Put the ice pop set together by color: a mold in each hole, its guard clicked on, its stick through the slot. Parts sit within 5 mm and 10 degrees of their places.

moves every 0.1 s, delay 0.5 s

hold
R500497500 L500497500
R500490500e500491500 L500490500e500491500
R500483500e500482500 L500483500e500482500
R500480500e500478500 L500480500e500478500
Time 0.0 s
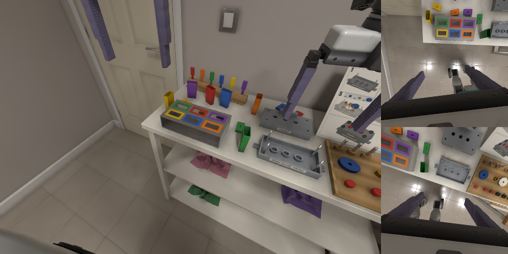C544 R572560312500600500596500472128e611505249 L471535335500600500596500472128e416484287

R500483500e501481500 L500483500e499481500
R500489500e501488500 L500489500e499488500
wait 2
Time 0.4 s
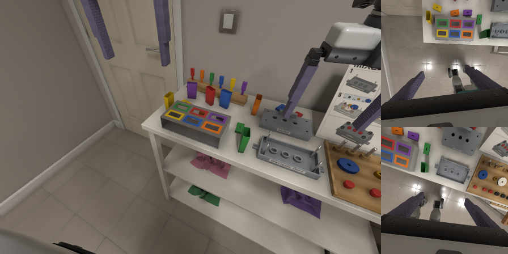C544 R572559312500600500596500472128e611504249 L471535335500600500596500472128e416484286

hold
hold
B500500501
B503500508
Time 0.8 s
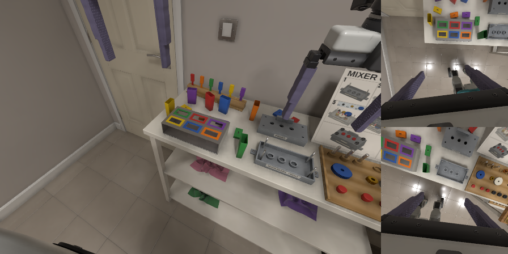C544 R572560312500600500596500472128e611505250 L471536335500600500596500472128e416484287

B507500522
B512500539
R498501502 B516501552
L498501501 B519501562
B521501567
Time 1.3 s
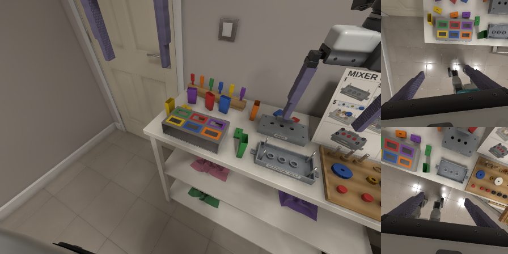C544 R572560312500600500596500472128e611505249 L471535335500600500596500472128e416484287

B522501569
B521502567
B518502561
B515501550
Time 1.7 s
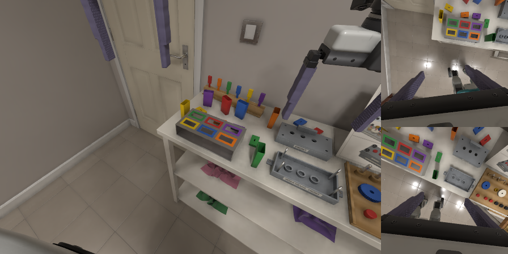C544 R572560313500600500596500472128e612505246 L471535335500600500596500472128e417484287

R500499499 L500499498 B511500537
B507500522
L502499499 B504500504
R501499499 B510500484
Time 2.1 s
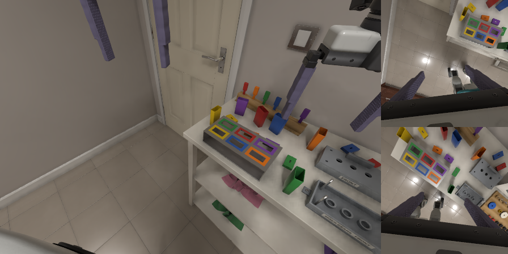C544 R572560313500600500596500472128e611505246 L471536335500600500596500472128e417484287

R502500499 L502500500 B521499466
R503502501 B531499452
L503502504 B536498445
R501501500 B535498447
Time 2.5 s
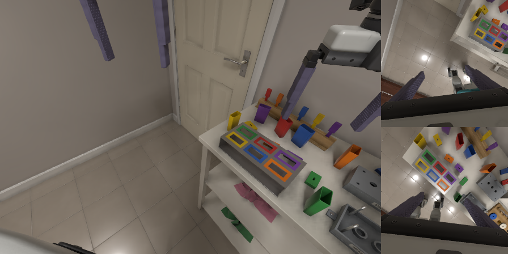C544 R572560313500600500596500472128e611505249 L471536335500600500596500472128e416484286

B527499458
B515500476
R497498499
L497499497 B500500500
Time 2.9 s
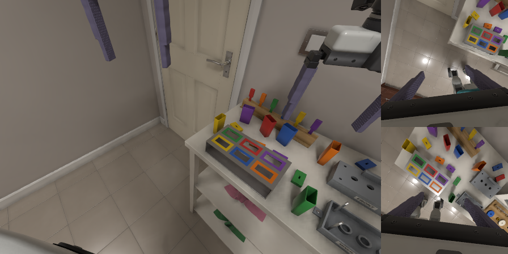C544 R572560312500600500596500472128e611505250 L471535335500600500596500472128e416484287

B500500499
B502500496
B504500494
B505500493
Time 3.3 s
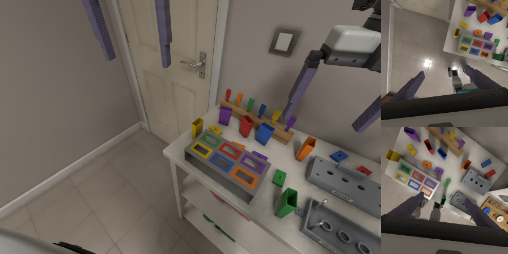C545 R572560312500600500596500472128e611505249 L471536335499600500596500472128e416484286

B506500492
B506500491
L500500501 B507500489
B508500488
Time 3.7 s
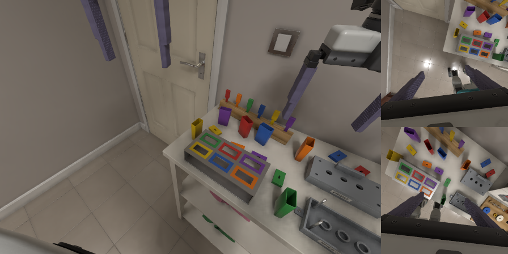C544 R572560312500600500596500472128e611505249 L471535335500600500596500472128e416484286

B509500487
B509500486
B509500485
B509499485
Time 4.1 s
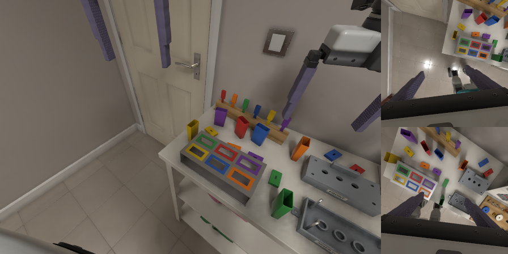C544 R572560312500600500596500472128e611505249 L471535335500600500596500472128e416484287

B510499485
B511500484
B511500483
B511500483
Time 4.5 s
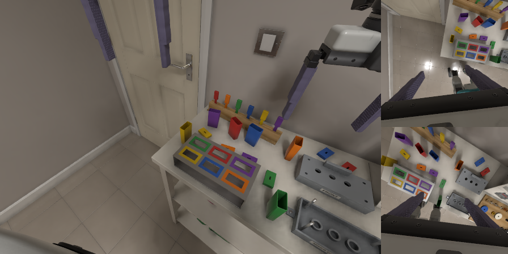C544 R572560312500600500596500472128e611505250 L471535335500600500596500472128e416484286

B511500483
B510500484
B510500484
B510500484
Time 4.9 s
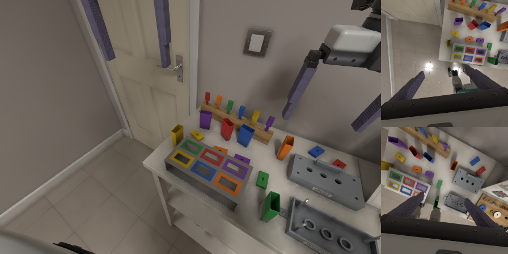C544 R572560312500600500596500472128e611505250 L471535335500600500596500472128e416484287

B510500484
B510500485
B510500486
B509500487
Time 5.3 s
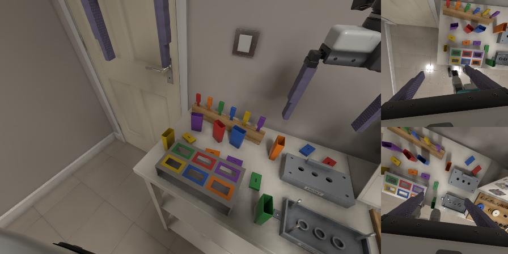C544 R572560312500600500596500472128e611505249 L471535335500600500596500472128e415484286

B508500487
B507500488
B507499489
B506499491
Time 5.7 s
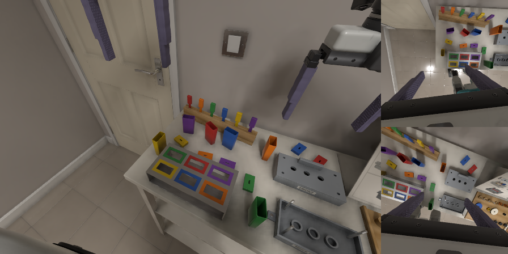C544 R572560312500600500596500472128e611505250 L471535335500600500596500472128e416484286

B505500492
B504501493
B503500495
B503500496
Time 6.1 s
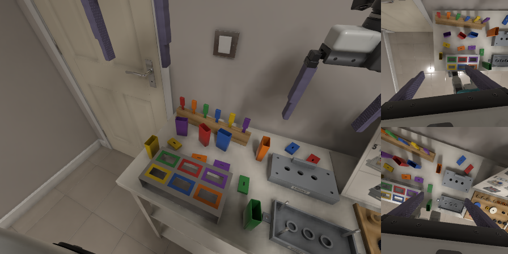C544 R572560312500600500596500472128e611505249 L471535335500600500596500472128e416484287

hold
hold
hold
hold
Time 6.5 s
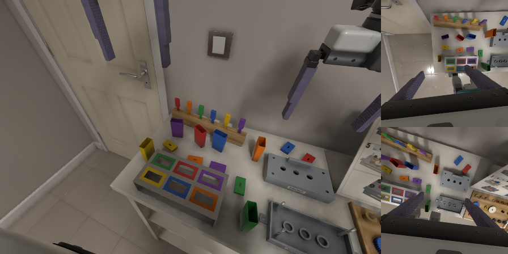C544 R572560312500600500596500472128e611505250 L471535335500600500596500472128e416484286

hold
hold
hold
hold
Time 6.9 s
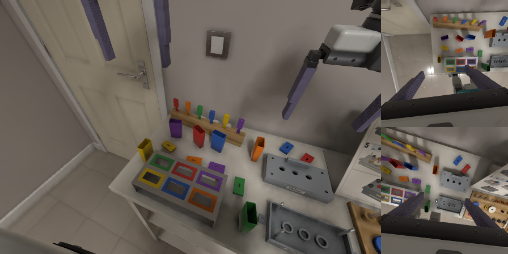C544 R572560312500600500596500472128e611505249 L471535335500600500596500472128e416484287

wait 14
R498511506499501500460 L506511503500496500460e501507508
R495523514497501501460 L514524507500490500460e504511514
R492537523496502502460 L521539512500485500460e511510516
R490547528495502502460 L527548514500481500460e516513520
R489551529495502502460 L530552514500480500460e519517523
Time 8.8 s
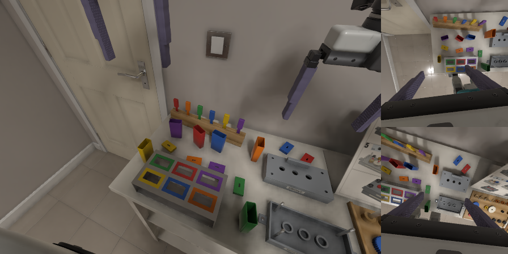C544 R572560312500600500596500472128e611505249 L471535335500600500596500472128e416484287

R489551530495503502461 L530553515500479499461
R489551530495503501500 L529553515500479499500e523522523
R490549529495503501500 L530552514501479500500e525524522
R492539523497502501500 L530552514501479500500e529523519
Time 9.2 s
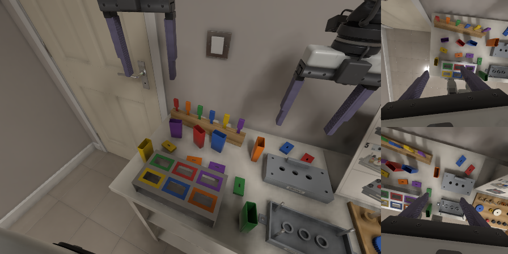C544 R570571319498600495595500470087e608509255 L478548339500600500599500489088e419487291

R495525515499501501500 L530552515501479499500e532522516
R498511507 L530552515501479499500e531530517
R499503503 L529550514501480499500e529535516
L522540511500485499500e524527510
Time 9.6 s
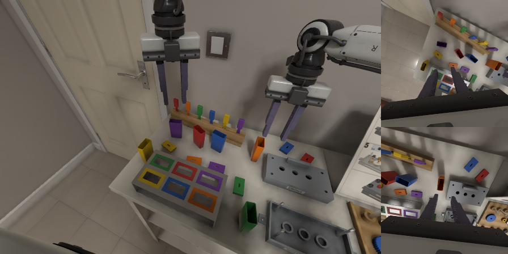C544 R565594332495599486594500466041e597521270 L491571345499600499598501520041e428496302

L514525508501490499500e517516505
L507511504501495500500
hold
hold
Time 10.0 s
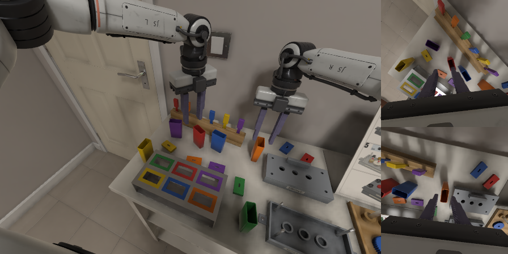C544 R563603337494598483593500465041e587530277 L502591351499600500589501546041e442507310

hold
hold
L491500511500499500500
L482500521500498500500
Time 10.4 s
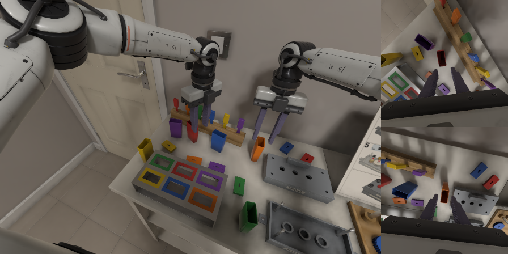C544 R563603338494599484594500465041e587530277 L510603354499600500580501560041e450516313

L479501523
L482501519500499500500
L490499511
hold
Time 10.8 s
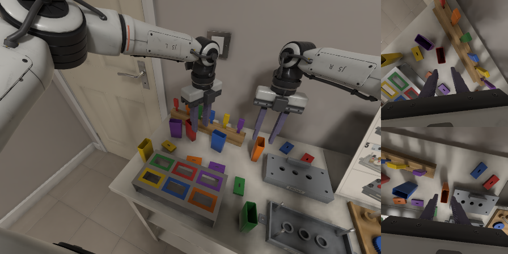C544 R563603338494599484593500465041e588530277 L509603354500600500580500560041e450515313

L500500500
hold
L500502500
L501513500500501500500
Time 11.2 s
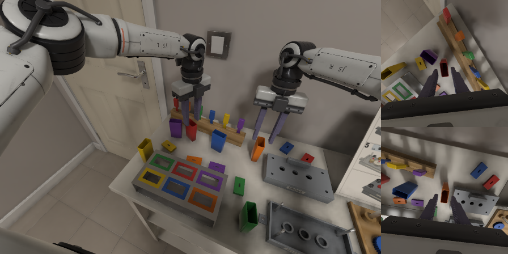C544 R563603338494599484593500464041e588530276 L501603363500600500578500562041e447518314

L501523499500502500500
L500518499
hold
L500500500
hold
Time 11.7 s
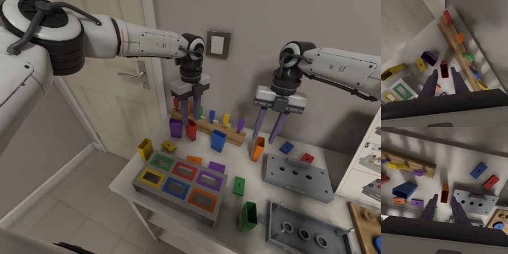C544 R563603338494599484593500464041e588530277 L501603363500600500578500562041e447519314

L500500500500500500480
L500500500
hold
hold
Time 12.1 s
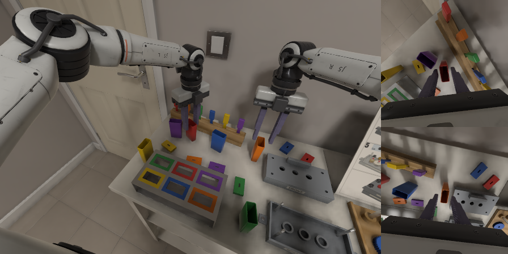C544 R563603338494599484593500465041e588530276 L501610363500600500579500561041e448522315

hold
hold
L500498500
L500488498500497499500
L500475494500494499500
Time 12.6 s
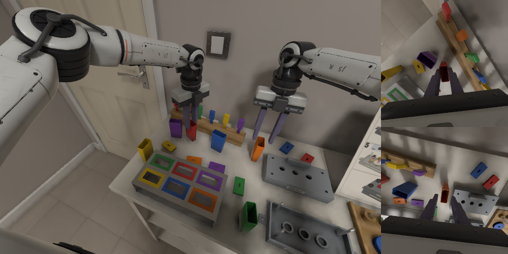C544 R563603338494599484593500465041e588530277 L501610363500600500579500561024e447522315

L498464482500490500500e489471492
L497460468500487501500e482464488
L495465456500486500500e473471489
L494474449499486500500
L494484445499486500500
